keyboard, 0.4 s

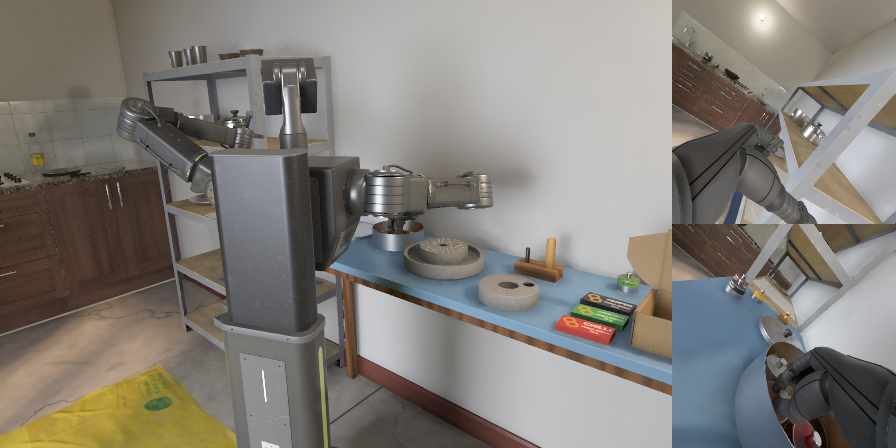R 186 503 1539, -7 98 20, -48 -21 85, 5, tips 11 32 104, 20 47 105, 5 51 105, -8 36 47, -18 35 42. L -305 132 1579, 41 15 90, 90 6 -42, 81, tips 13 10 103, 18 -89 104, 3 -89 105, -11 -90 102, -24 -88 86. Base. Camera 556, -1 28 96, 100 5 0

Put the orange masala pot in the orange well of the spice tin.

R> d1 r2 z3 thumb 0 -9 2 index 1 5 1 middle -1 7 3
